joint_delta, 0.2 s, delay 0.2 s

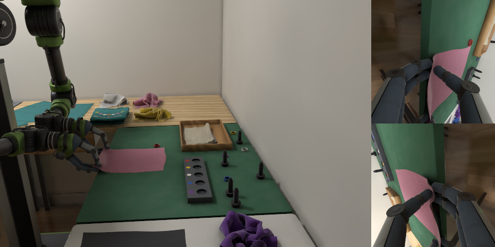R joints -72 -49 129 -89 -72 -81, 313 -153 20, 72 0 -70, -70 0 -72, 0, tips 0 -9 146, 12 6 147, -12 6 147. L joints -84 -24 118 -85 -84 -94, 314 -1 20, 72 0 -70, 70 0 72, 4, tips 0 9 145, 12 -10 147, -12 -13 146. Torso joints 554. Base. Camera 589 -1149 509, 4 94 -33, 100 -5 -2

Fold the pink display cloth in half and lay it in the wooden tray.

R496501498501495501500t500506499i500494498m500494498 L497500499500497501496t500492500i500508500m500507500 B500500500
